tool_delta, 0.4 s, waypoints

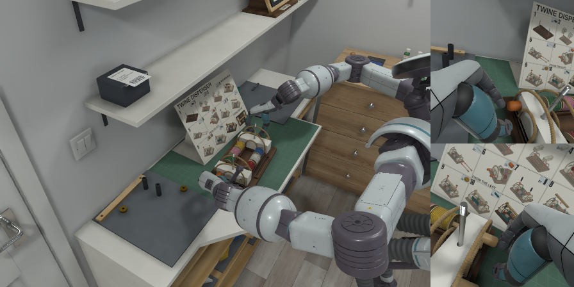R 188 981 1305, -10 98 -19, -89 0 46, 28, tips 21 34 153, 30 82 154, 6 82 154. L 9 967 960, 32 69 65, 90 0 -44, 13, tips 21 -35 153, 23 -81 155, 9 -54 93. Base. Camera 1034, 0 63 78, 100 1 0

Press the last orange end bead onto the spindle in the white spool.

R500499500500500499500t500500500i500500500m500500501 L499499491500500501501t500500500i500501501m499500499 B500499500
